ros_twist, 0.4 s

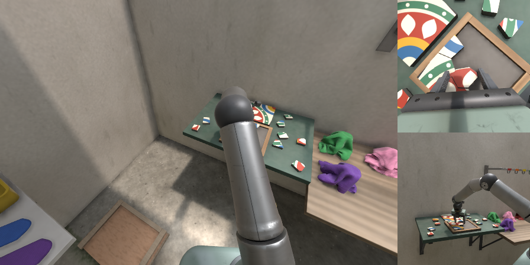R 699 -79 43, 15 -37 -92, -93 -36 0, 69. Camera 14 154 664, 72 4 -70, 5 -100 0

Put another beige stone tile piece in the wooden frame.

twist: {linear: {x: 0.001, y: -0.001, z: 0.011}, angular: {x: 0.00, y: 0.00, z: 0.01}}
gripper: {position: 0.069}
